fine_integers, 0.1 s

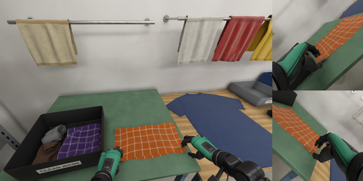R 347 -305 908, 37 10 -93, 89 26 38, 26, tips 16 26 124, 24 67 125, 7 67 125, -10 40 66, -21 39 60. L 341 28 908, 36 -9 -93, -89 25 -37, 26, tips 15 -26 125, 23 -67 125, 7 -68 125, -10 -40 66, -21 -39 59. Base. Head -9 31. Camera 103 -14 1434, 83 -13 -55, -15 -99 0
34654,-30530,90810,17287,22938,4518,2613,1552,2596,12411,2425,6699,12508,651,6719,12545,-1026,4031,6629,-2127,3881,5971,34147,2779,90813,-17329,22922,-4364,2637,1512,-2614,12453,2325,-6730,12545,668,-6774,12524,-978,-4015,6584,-2104,-3919,5939,0,0,0,-1500,5489

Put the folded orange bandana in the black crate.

34948,-30480,91075,17126,23162,4386,3383,1452,1996,12412,2325,7399,12508,651,7319,12545,-1034,4072,6606,-2095,3874,5978,34217,2658,91082,-17282,23063,-4298,3249,1512,-2114,12453,2325,-7230,12545,668,-7274,12524,-985,-4018,6540,-2163,-3937,5975,10,3,0,-1500,5489
